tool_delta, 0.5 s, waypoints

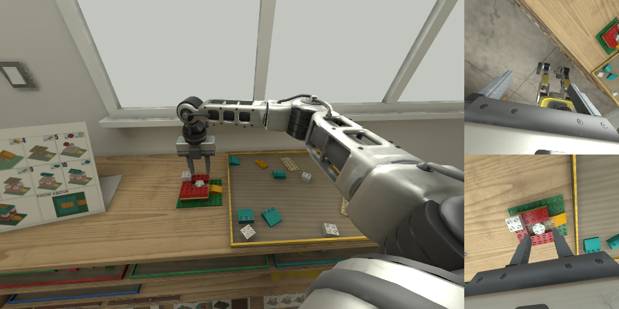R -110 348 406, -1 100 0, 100 1 5, 43. L -347 63 41, 0 100 0, 84 0 54, 110. Base. Head -33 35. Camera 461, 0 57 82, 100 0 0

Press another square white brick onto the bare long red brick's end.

R416679516499499513500 L500500500500500500500 B500500500
